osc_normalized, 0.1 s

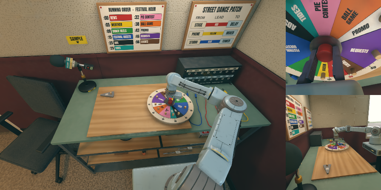R 587 -61 58, -1 1 -100, 32 95 1, 31. Camera 21 177 702, 71 -7 -71, -9 -100 0

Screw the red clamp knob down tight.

[0.013, -0.008, 0.000, 0.000, -0.001, -0.168, 0.99]
